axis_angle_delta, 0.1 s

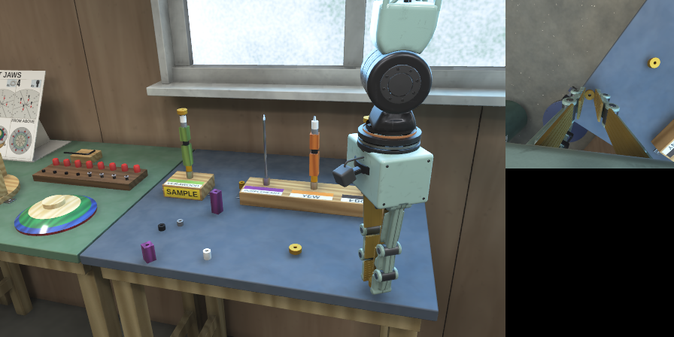R 546 89 39, 0 0 -100, 46 -89 0, 25. Base. Camera 562 721 515, 27 -87 -41, -96 -28 -5

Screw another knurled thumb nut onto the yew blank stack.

position: 1.0 -2.3 3.0; rotation: 0.00 -0.01 1.00 5.6; gripper: 1.9
base: 0.0 0.0 0.0
